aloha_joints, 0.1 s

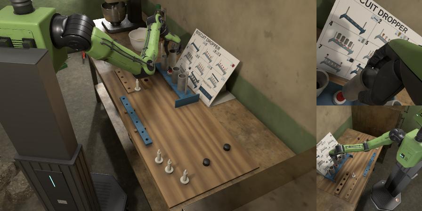R joints 27 35 89 -100 57, 535 -481 224, -2 -1 -100, 35 -94 0, 39, tips 15 20 124, 24 74 125, 6 74 125, -10 43 56. Torso joints 887. Base. Camera -754 -552 969, 74 9 -66, 12 -99 0
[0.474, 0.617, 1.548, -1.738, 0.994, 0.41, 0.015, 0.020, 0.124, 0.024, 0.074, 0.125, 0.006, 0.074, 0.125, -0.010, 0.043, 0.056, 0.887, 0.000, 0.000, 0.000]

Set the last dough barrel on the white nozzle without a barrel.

[0.434, 0.595, 1.532, -1.663, 0.978, 0.25, 0.016, 0.034, 0.121, 0.023, 0.067, 0.124, 0.006, 0.068, 0.124, -0.010, 0.042, 0.056, 0.887, 0.000, 0.000, 0.000]
